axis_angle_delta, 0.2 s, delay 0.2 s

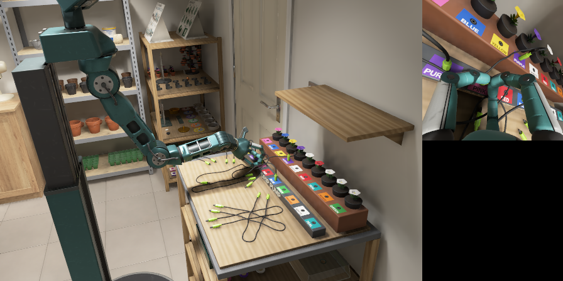R 679 43 75, 83 -17 -54, -8 -98 18, 2, tips 0 -14 139, 4 2 137, -7 4 137. Base. Camera 123 -1185 808, 23 87 -43, 96 -28 -5

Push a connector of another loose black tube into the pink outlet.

position: 0.7 -0.5 -0.8; rotation: -0.21 0.98 -0.05 2.3; gripper: 1.8; thumb: 0.0 2.2 -2.0; index: -2.5 -1.4 -2.7; middle: 2.6 -1.5 -2.6
base: 0.0 0.0 0.0
